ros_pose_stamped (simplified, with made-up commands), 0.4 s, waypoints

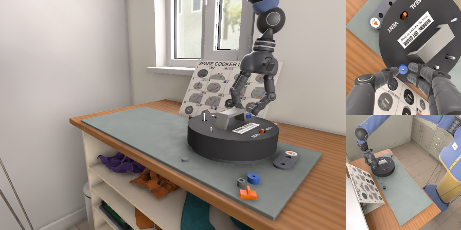R 884 -211 110, -12 8 -99, -85 50 15, 22, tips 0 -23 176, 15 22 178, -15 22 178. Base. Camera 362 -701 278, 43 86 -27, 89 -45 -1
pose: {position: {x: 0.8836, y: -0.2106, z: 0.1102}, orientation: {x: 0.495, y: -0.866, z: -0.065, w: 0.035}}
gripper: {position: 0.0222}
thumb: {thumb_x: 0.0000, thumb_y: -0.0229, thumb_z: 0.1762}
index: {index_x: 0.0152, index_y: 0.0219, index_z: 0.1778}
middle: {middle_x: -0.0152, middle_y: 0.0217, middle_z: 0.1780}
base: {forward: 0.0000, left: 0.0000, turn_left: 0.000}

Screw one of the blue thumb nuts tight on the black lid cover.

pose: {position: {x: 0.8843, y: -0.2076, z: 0.1027}, orientation: {x: 0.777, y: -0.625, z: -0.051, w: 0.064}}
gripper: {position: 0.0218}
thumb: {thumb_x: 0.0000, thumb_y: -0.0226, thumb_z: 0.1762}
index: {index_x: 0.0152, index_y: 0.0221, index_z: 0.1777}
middle: {middle_x: -0.0152, middle_y: 0.0211, middle_z: 0.1779}
